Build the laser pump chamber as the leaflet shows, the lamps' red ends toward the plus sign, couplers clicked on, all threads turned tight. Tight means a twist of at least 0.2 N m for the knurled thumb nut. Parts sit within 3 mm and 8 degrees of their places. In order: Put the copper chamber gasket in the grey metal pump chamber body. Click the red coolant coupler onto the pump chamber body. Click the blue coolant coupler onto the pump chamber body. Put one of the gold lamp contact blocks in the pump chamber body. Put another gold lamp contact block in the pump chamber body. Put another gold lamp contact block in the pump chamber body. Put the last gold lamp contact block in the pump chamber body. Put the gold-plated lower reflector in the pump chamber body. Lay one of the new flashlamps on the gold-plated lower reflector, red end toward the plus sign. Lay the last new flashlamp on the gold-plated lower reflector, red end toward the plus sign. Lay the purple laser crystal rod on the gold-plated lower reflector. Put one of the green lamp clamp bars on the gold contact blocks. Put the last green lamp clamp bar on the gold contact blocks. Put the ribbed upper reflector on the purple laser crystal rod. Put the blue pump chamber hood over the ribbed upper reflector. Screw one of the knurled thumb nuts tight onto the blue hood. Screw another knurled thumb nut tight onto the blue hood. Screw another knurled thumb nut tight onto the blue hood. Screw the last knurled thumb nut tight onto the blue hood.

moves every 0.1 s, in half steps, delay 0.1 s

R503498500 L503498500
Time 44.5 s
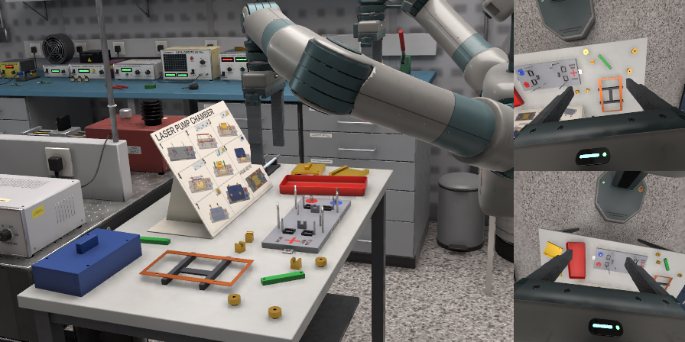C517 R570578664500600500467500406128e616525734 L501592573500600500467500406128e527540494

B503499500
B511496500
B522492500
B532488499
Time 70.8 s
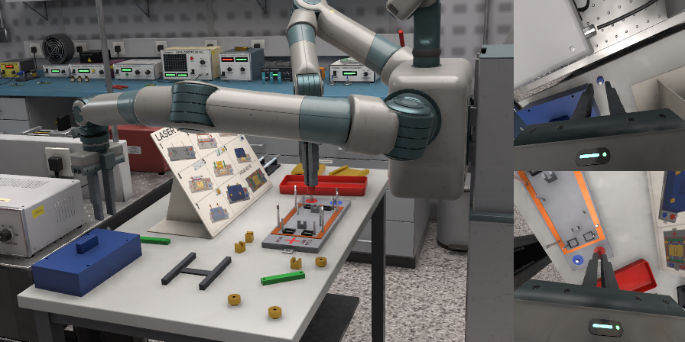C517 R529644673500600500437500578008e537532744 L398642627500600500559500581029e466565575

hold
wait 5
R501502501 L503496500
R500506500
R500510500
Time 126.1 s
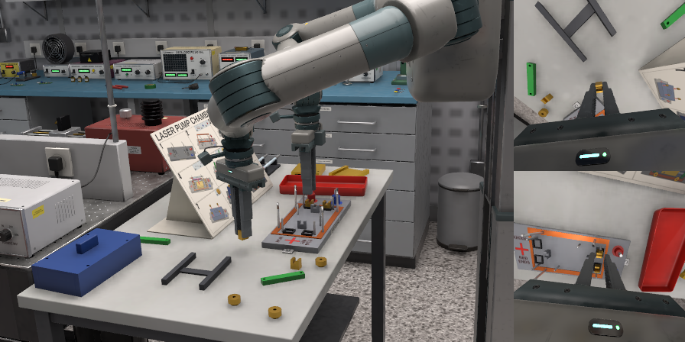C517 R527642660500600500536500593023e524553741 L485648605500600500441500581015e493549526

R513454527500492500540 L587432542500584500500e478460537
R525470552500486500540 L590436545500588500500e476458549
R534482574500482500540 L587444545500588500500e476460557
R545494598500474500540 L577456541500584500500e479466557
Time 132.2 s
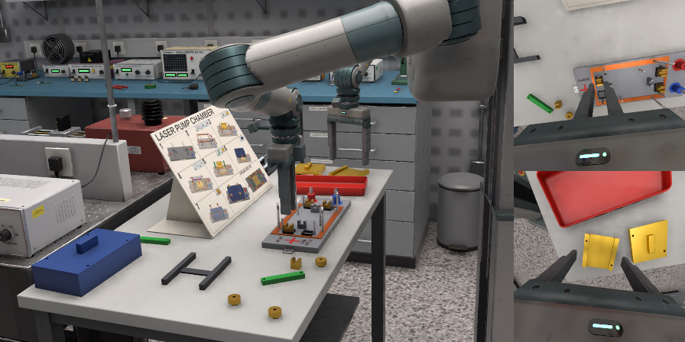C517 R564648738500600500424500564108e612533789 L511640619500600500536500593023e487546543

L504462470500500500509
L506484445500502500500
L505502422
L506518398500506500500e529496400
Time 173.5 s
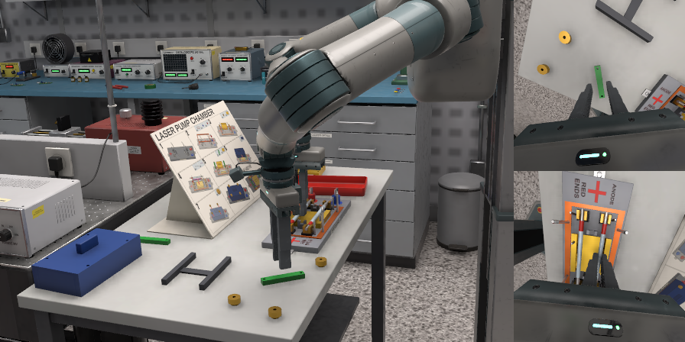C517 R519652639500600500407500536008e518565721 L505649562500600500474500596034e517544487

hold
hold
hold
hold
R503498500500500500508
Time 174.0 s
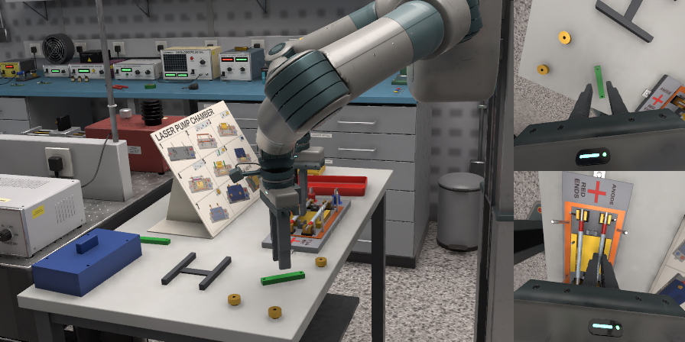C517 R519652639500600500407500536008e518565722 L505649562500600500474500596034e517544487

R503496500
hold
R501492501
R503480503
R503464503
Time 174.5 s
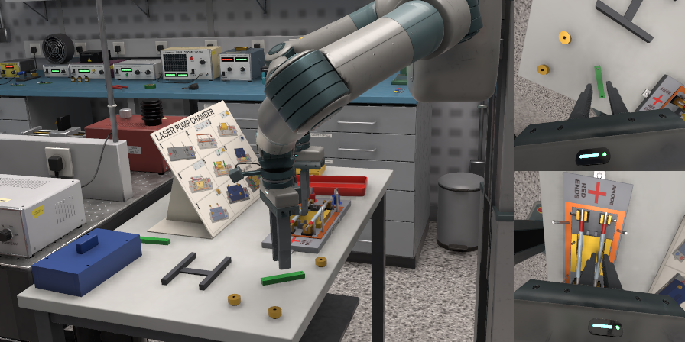C517 R519651639500600500407500536016e518565721 L505649562500600500474500596034e517544487

R503440503
R503422503
R500418506
R502428513
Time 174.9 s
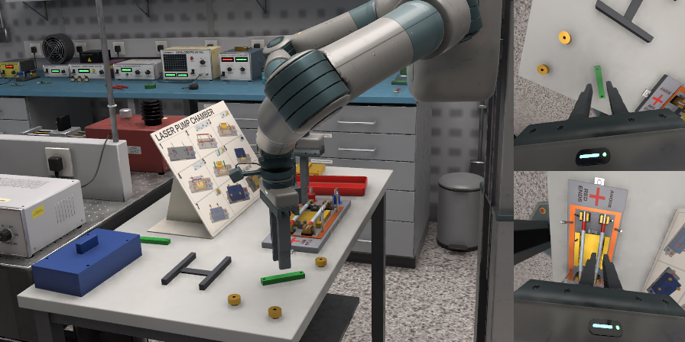C517 R519642639500600500407500536016e516560722 L505649562500600500474500596034e517544487

R498444534
R494460561500500500506
R490476595e535460588
R485488621
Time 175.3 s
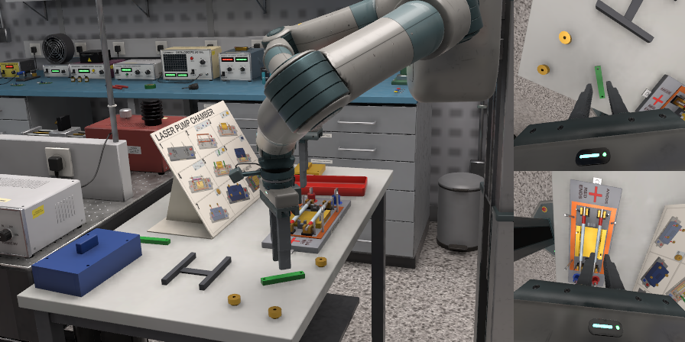C517 R518633645500600500407500536022e516554727 L505649562500600500474500596034e517544487

R482498638500498500500
R482506646
R484510648
R484512648e593470611
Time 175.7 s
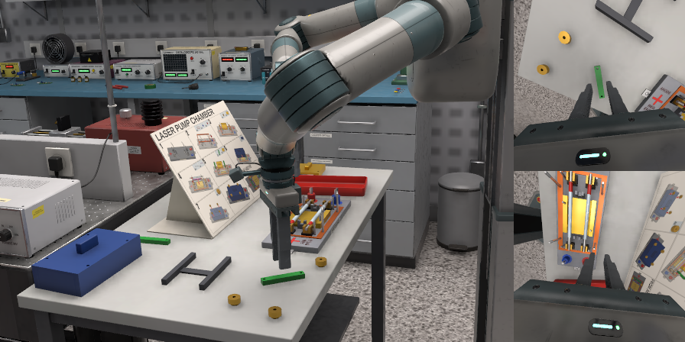C517 R515633666500600500406500535022e526548746 L505649562500600500474500597034e517544487

R482512649e594468601
R484512650500498500500e597468592
R484510650e597468584
R485510649
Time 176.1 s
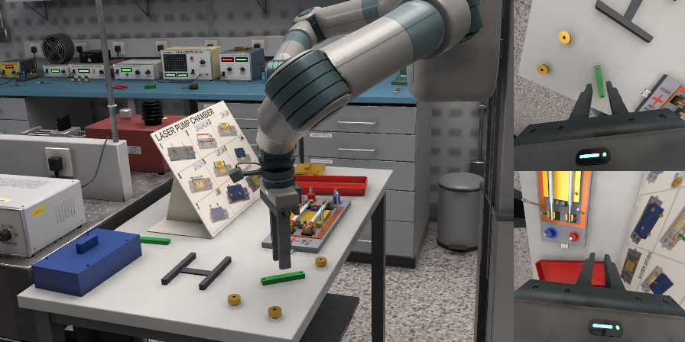C517 R511635690500600500406500535022e541544763 L505649562500600500474500596034e517544487

R482508649
R482508649
R475508648
R467508645501498501500
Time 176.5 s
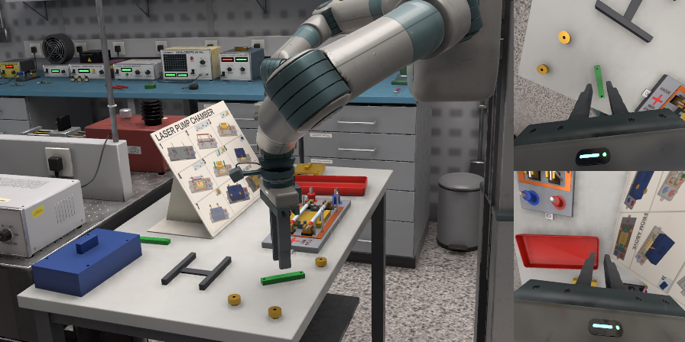C517 R508637714500600500406500534022e557540774 L505649562500600500474500596034e517544487

R457508641e540482522
R448510638501500501500
R438510634
R432510632
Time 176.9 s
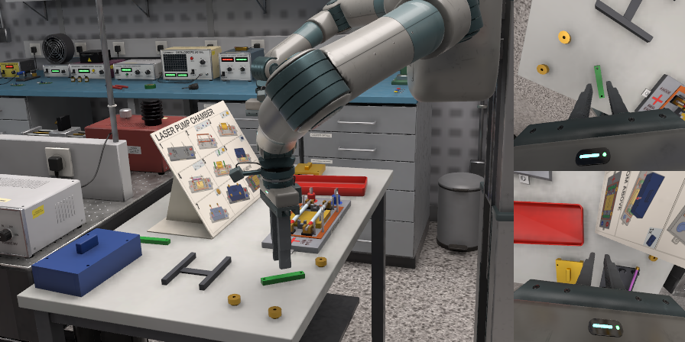C517 R501639736500600500406500534022e566537779 L505649562500600500474500596034e517544487

R425510628501502501500
R424512623
R428512613501502501500
R435514601
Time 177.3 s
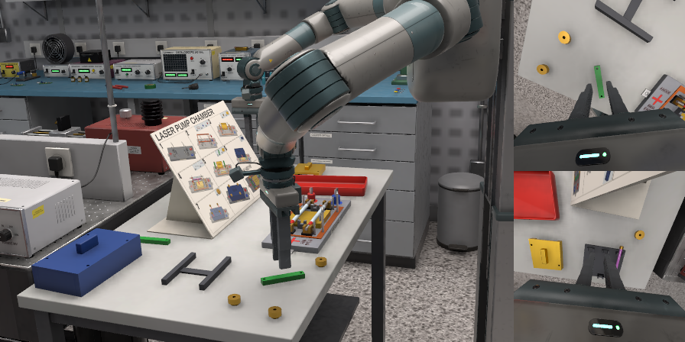C517 R489641757500600500406500535022e564537779 L505649562500600500474500596034e517544487

R449516576
R465516555
R481512529
hold
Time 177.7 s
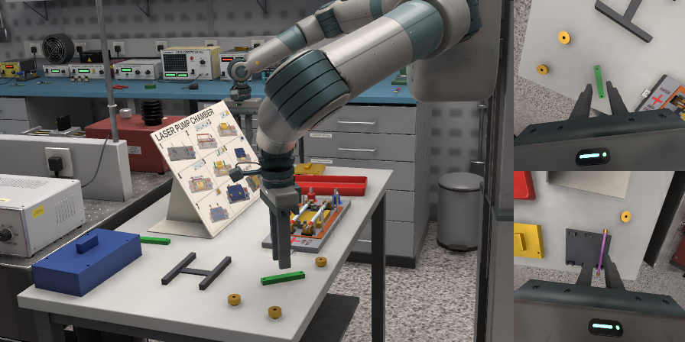C517 R481644769500600499406500535022e559540776 L505649562500600500474500597034e517544487

hold
hold
hold
R501516499500502500500
R501532499
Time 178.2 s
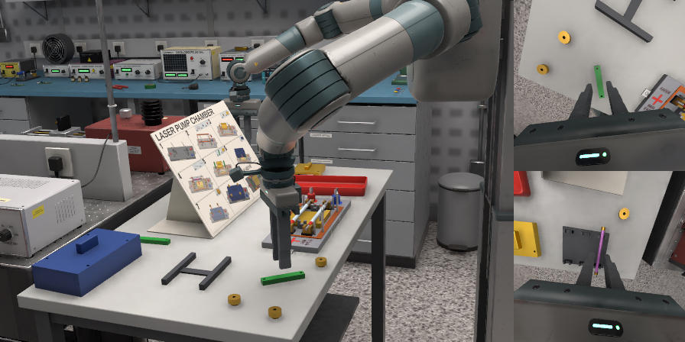C517 R480644770500600500406500535022e558541775 L505649562500600500474500596034e517544487

R501546499
R503548500500502500500
R503538500
R501526499
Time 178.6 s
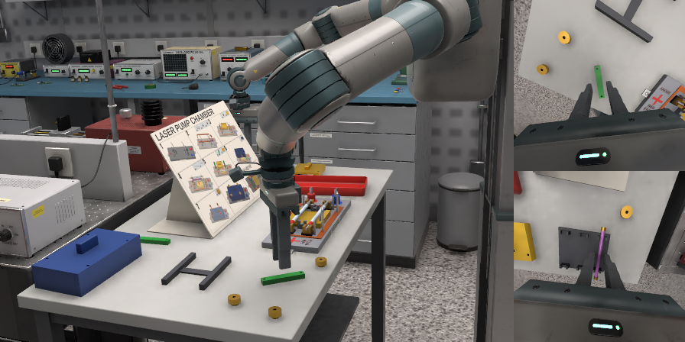C517 R480651770500600500407500536022e556544773 L505649562500600500474500596034e517544487

hold
hold
hold
hold
R501498499500500500478
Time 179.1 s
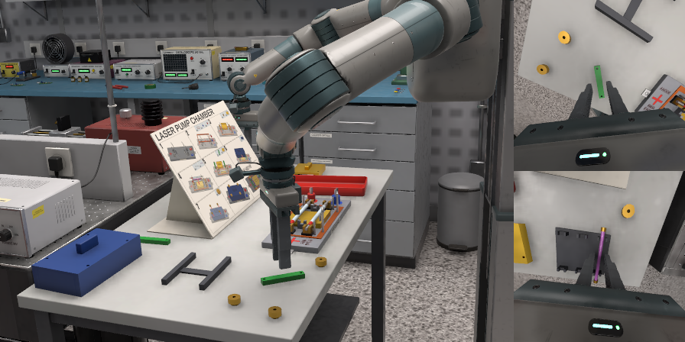C517 R480654770500600500407500536022e556546772 L505649562500600500474500597034e517544487

hold
hold
hold
R503488500
R504472498
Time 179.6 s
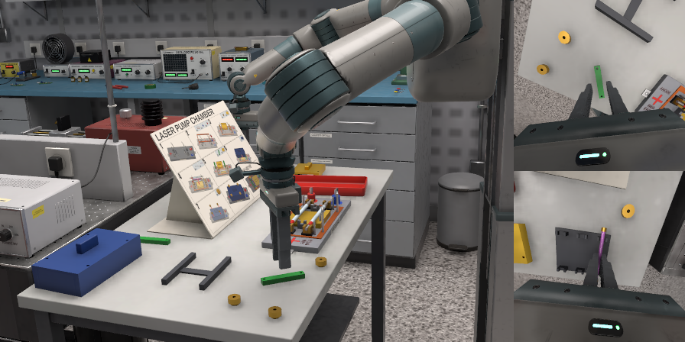C517 R480654770500600500407500536006e555546772 L505649562500600500474500596034e517544487

R508456494e507472510
R515446487
R535444469
R555446448
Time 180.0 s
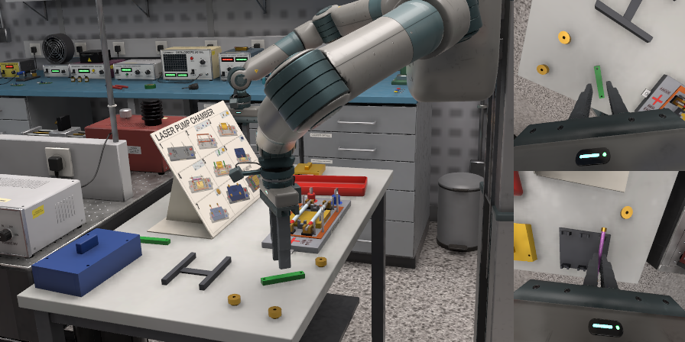C517 R481649769500600500407500536006e557543774 L505649562500600500474500596034e517544487

R577454427
R595462411
R605470401
R606476394
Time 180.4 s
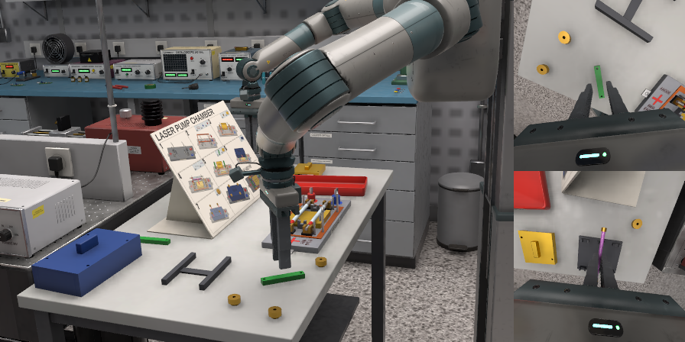C517 R491642760500600500407499536006e566538779 L505649562500600500474500596034e517544487

R601478386
R593480379e514494505
R582478371
R566476364
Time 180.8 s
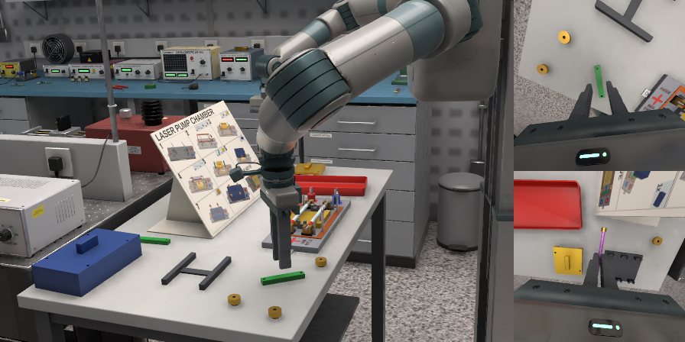C517 R507638743500600500407499536006e574536783 L505649562500600500474500596034e517544487

R552476359
R537476353
R526476351500502500500e408516457
R516476350e393514445
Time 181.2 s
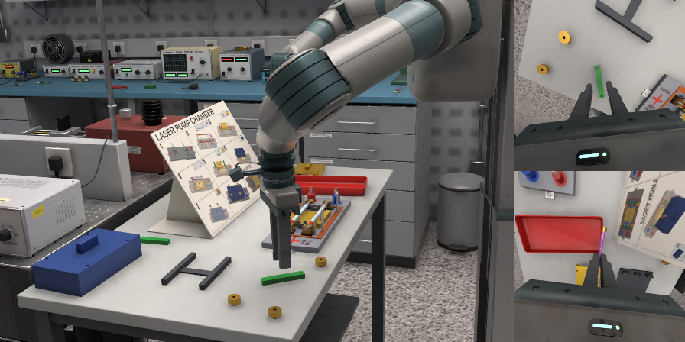C517 R516635721500600500407500536006e568537780 L505649562500600500474500596034e517544487

R511476350
R511478350
R512482348
R515484348
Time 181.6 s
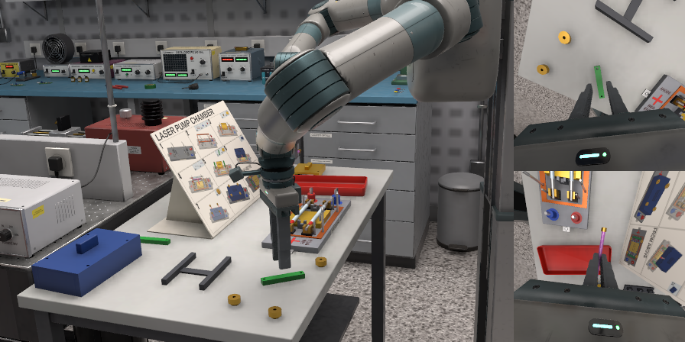C517 R518631697500600501407499537006e551540771 L505649562500600500474500596034e517544487

R518488348e384530390
R519490350e388528380
R519494350500498500500
R522496350
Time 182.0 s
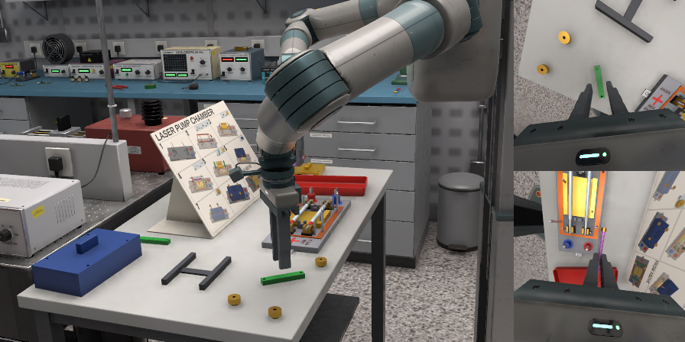C517 R520629673500600501407500537006e532545754 L505649562500600500474500597034e517544487

R522504355
R521514362
R520526384497498500500e452542385
R516538410
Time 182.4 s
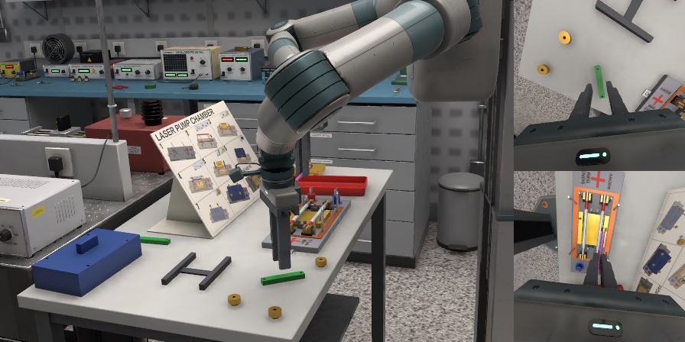C517 R523630649500600501407500537006e518551732 L505649562500600500474500597034e517544487

R511550445
R506566473
R504572490
R504566498
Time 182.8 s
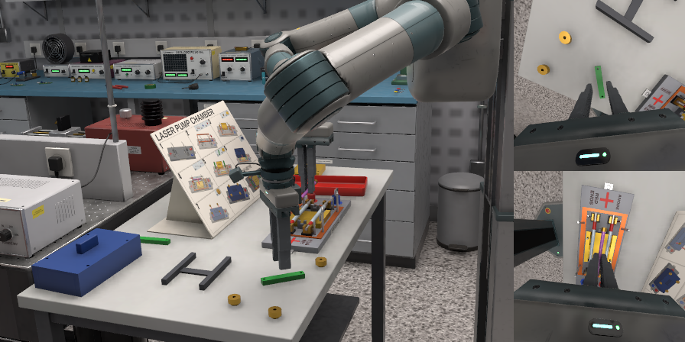C517 R525637637500600500407500536006e515558721 L505649562500600500474500596034e517544487

R501550501
hold
hold
hold
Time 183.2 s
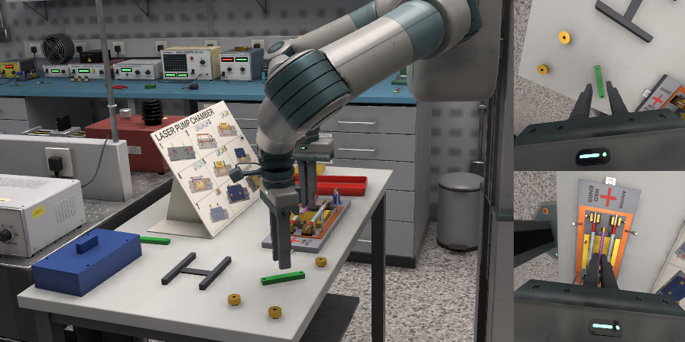C517 R525646637500600500407500536006e517564720 L505649562500600500474500597034e517544487

R503500503501500501500
hold
hold
hold
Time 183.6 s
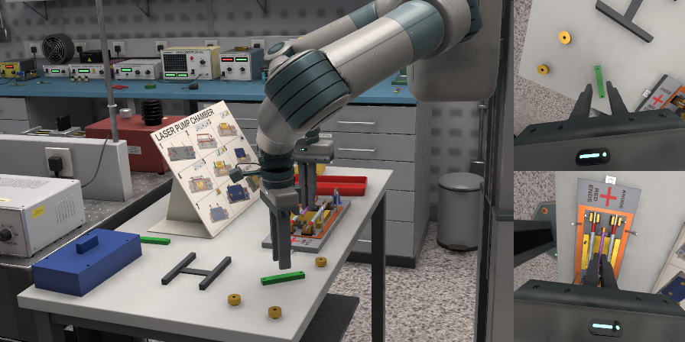C517 R525647637500600500407500536006e517564720 L505649562500600500474500596034e517544487

hold
hold
R503498503
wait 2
R501502501
R500506503499500499500
R500510503
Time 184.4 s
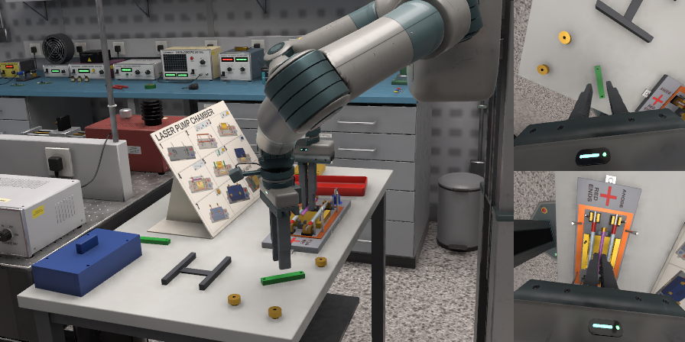C517 R525647637500600500407500536006e517564720 L505649562500600500474500596034e517544487

R502512504
R503512503
R503512503
R501512501
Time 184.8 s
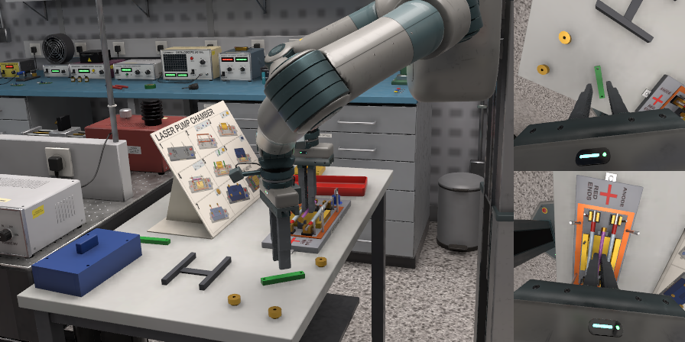C517 R524649637500600500407500536006e518565720 L505649562500600500474500596034e517544487

R501514501
R501514501
R501514501
R501510501
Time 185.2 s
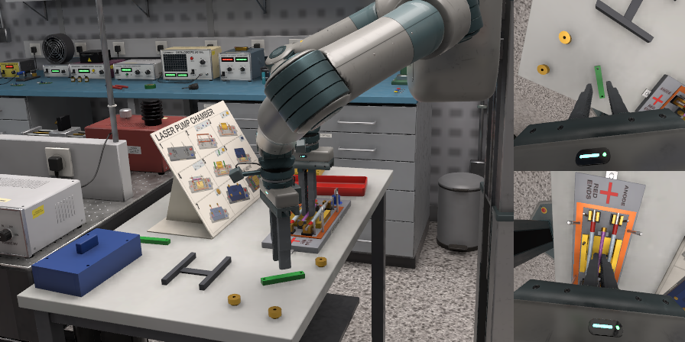C517 R524652637501600500407500536006e518567720 L505649562500600500474500596034e517544487

R503508503
R501498501
hold
hold
hold
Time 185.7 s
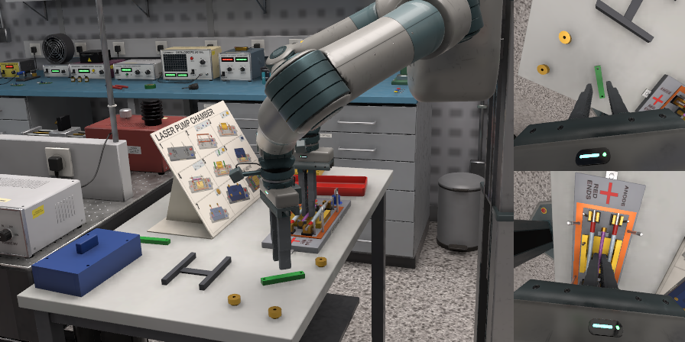C517 R524652637500600500407500536006e518567720 L505649562500600500474500596034e517544487

hold
hold
R501498501500500500510 L503514503
R501498501500500500506 L504530504
L506542506
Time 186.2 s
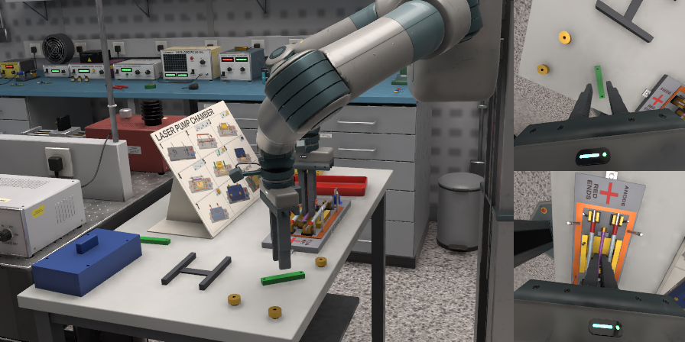C517 R524652637500600500407500536012e518567720 L505650562500600500474500596034e517544487

L506544506
L503536503
L503526500
hold
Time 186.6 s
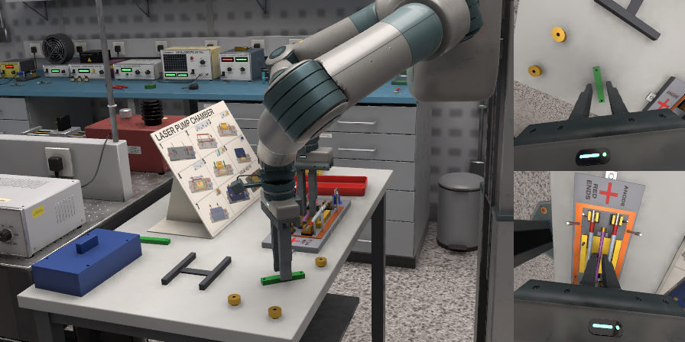C517 R524652637501600500407501536012e518567720 L505656563500600500474500597034e517548489

hold
hold
hold
hold
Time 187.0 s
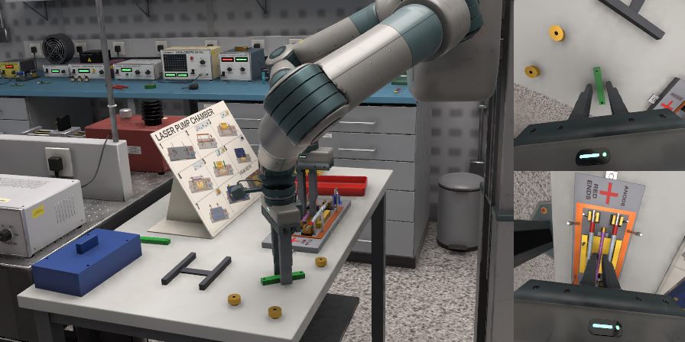C517 R524652637501600500407501536012e518567720 L505658562500600500474500596034e517549489

L503498503500500500474
hold
hold
hold
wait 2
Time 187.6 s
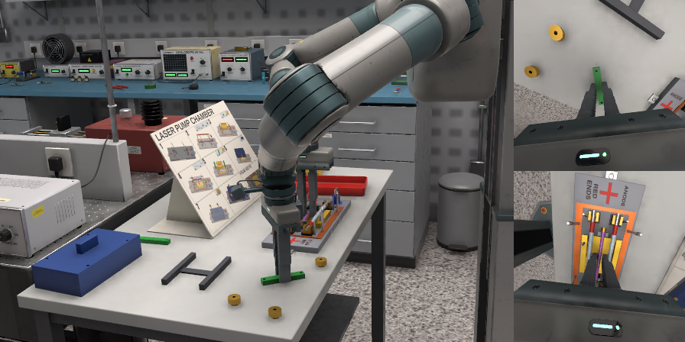C517 R524652637501600500407501536012e518567720 L505658563500600500474500596015e517549489

R503496503 L501496501
R503482503 L503482503
R503462503 L503466506e496482499
R501434501 L506450520499504501500e485476507
R501418501 L512442539499510501500
